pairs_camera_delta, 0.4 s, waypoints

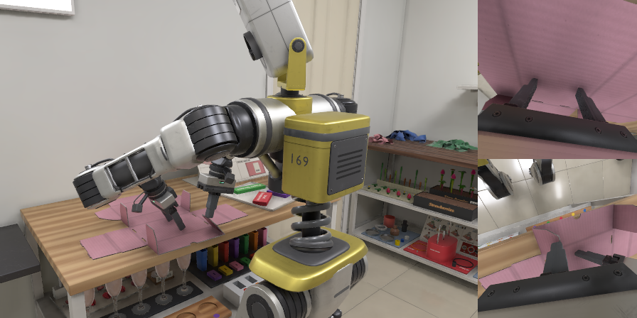R -91 170 1138, -23 97 7, -77 -14 -63, 0. L -209 205 1195, 35 81 47, -59 -20 78, 75. Base. Camera 505, 1 -97 -24

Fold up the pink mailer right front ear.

R: position x=-1 y=+1 z=+2 rotation rx=-0.2 ry=+0.1 rz=-0.1 | L: position x=+0 y=+15 z=+3 rotation rx=-0.6 ry=-0.7 rz=+0.3 grip=+1 | base forward=+0 left=+0 turn_left=+0.0
